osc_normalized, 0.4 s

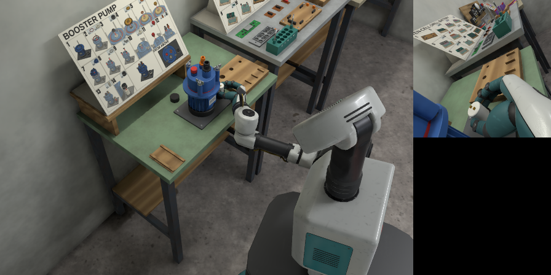R 526 -519 833, 94 -24 -25, -26 -96 -6, 24, tips 16 26 124, 25 64 126, 7 65 125, -10 43 56, -22 42 51. Base. Camera 96 511 1898, 27 -57 -77, -90 -43 0

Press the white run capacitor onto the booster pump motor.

[-0.007, 0.003, -0.043, 0.000, 0.000, 0.000, 0.81, 0.000, 0.000, 0.000, 0.000, 0.000, 0.000, 0.000, 0.000, 0.000, 0.000, 0.000, 0.000, 0.000, 0.000, 0.000, 0.000, 0.000, 0.000]
